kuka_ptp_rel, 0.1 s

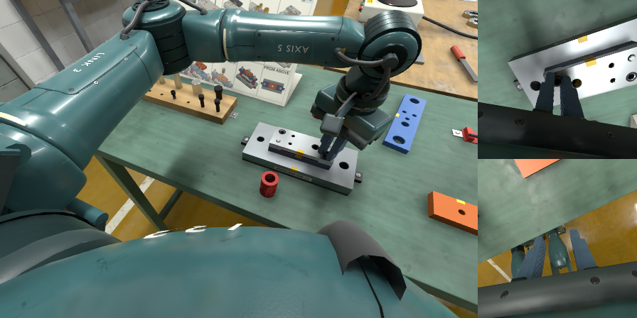R joints 102 72 -81 134 -74 102 -103, 309 -266 146, 0 0 -100, -23 -97 0, 36. L joints 90 11 -87 93 -90 94 50, 426 -18 73, 2 2 -100, 52 86 2, 10. Torso joints 336. Base. Head 24 52. Camera 98 31 406, 56 25 -79, 41 -91 0

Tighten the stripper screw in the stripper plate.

L: PTP_REL {A1 -0.10, A2 0.36, A3 0.12, A4 0.51, A5 -0.09, A6 -0.31, A7 -11.36}
L: GRIP(0.0)
